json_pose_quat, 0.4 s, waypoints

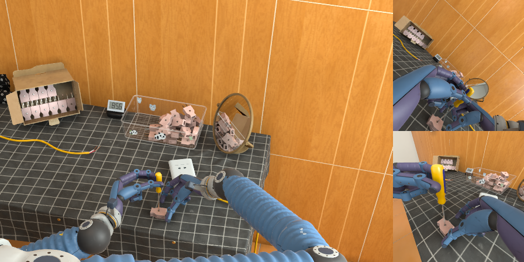R 676 -294 627, -31 57 -77, 88 47 -1, 37, tips 15 4 144, 15 78 142, 6 35 80, -9 31 70. L 657 -268 742, 63 -77 -1, -77 -63 -3, 13, tips 17 -27 145, 24 -55 142, 7 -54 142, -9 -29 61. Camera -521 -616 1936, 76 15 -64, 22 -97 3
{"right": {"position": [0.676, -0.294, 0.627], "rotation": [0.295, -0.483, -0.806, -0.174], "gripper": 0.037, "thumb": [0.015, 0.004, 0.144], "index": [0.015, 0.078, 0.142], "middle": [0.006, 0.035, 0.080], "ring": [-0.009, 0.031, 0.070]}, "left": {"position": [0.657, -0.268, 0.742], "rotation": [0.292, 0.636, -0.313, 0.642], "gripper": 0.013, "thumb": [0.017, -0.027, 0.145], "index": [0.024, -0.055, 0.142], "middle": [0.007, -0.054, 0.142], "ring": [-0.009, -0.029, 0.061]}}

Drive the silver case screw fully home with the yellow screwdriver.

{"right": {"position": [0.676, -0.293, 0.627], "gripper": 0.036, "middle": [0.007, 0.035, 0.080]}, "left": {"position": [0.658, -0.265, 0.740], "rotation": [0.362, 0.599, -0.385, 0.602], "gripper": 0.000, "thumb": [0.018, -0.057, 0.141], "index": [0.021, -0.040, 0.136], "middle": [0.005, -0.042, 0.135]}}
